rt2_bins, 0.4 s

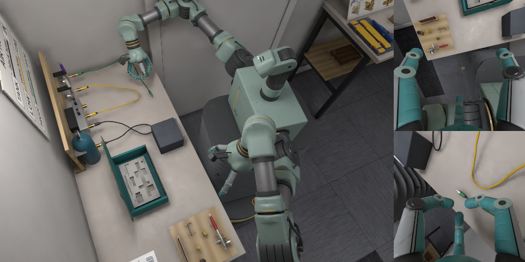R 433 -379 95, -10 53 -84, 17 -82 -54, 23, tips 0 -20 133, 17 10 133, -17 9 133. L 247 227 332, 17 1 -99, 44 -90 7, 142, tips 0 82 147, 71 -41 147, -71 -41 147. Base. Camera 474 484 1166, -17 -44 -88, -96 26 6

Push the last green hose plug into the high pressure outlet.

0 123 132 101 129 127 130 213 128 128 128 128 128 128 128 128 128 128 128 128 128 128 128 0 128 128 128 128 128 128 128 128 128 128 128 128
